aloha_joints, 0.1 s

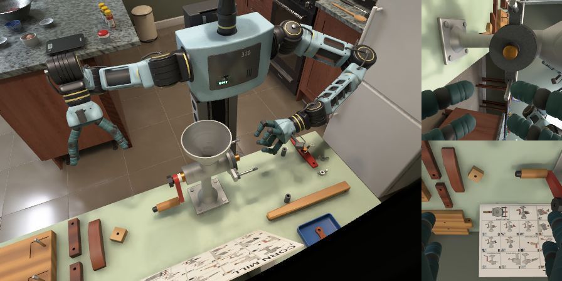R joints 115 122 -72 125 100 -100 -86, 300 -489 292, 50 0 -87, 0 100 0, 112, tips 19 -66 131, 19 66 131, -19 66 131, -19 -66 131. L joints 65 57 -86 125 -45 23 -70, 360 -35 160, -1 -97 -26, 0 -26 97, 30, tips 19 23 109, 19 -23 109, -19 -23 109, -19 22 109. Torso joints 701. Base. Camera 835 -348 832, -62 21 -76, 37 93 -5
[1.138, 0.994, -1.504, 2.184, -0.779, 0.405, -1.228, 0.27, 0.019, 0.023, 0.109, 0.019, -0.023, 0.109, -0.019, -0.023, 0.109, -0.019, 0.022, 0.109, 2.011, 2.128, -1.263, 2.183, 1.744, -1.738, -1.499, 1.00, 0.019, -0.066, 0.131, 0.019, 0.066, 0.131, -0.019, 0.066, 0.131, -0.019, -0.066, 0.131, 0.701, 0.000, 0.000, 0.000]

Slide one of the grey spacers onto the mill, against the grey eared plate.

[1.671, 1.075, -1.834, 2.323, -1.259, 0.667, -0.547, 0.25, 0.019, 0.023, 0.109, 0.019, -0.022, 0.109, -0.019, -0.022, 0.109, -0.019, 0.022, 0.109, 2.011, 2.127, -1.263, 2.182, 1.743, -1.738, -1.499, 1.00, 0.019, -0.066, 0.131, 0.019, 0.066, 0.131, -0.019, 0.066, 0.131, -0.019, -0.066, 0.131, 0.701, 0.000, 0.000, 0.000]
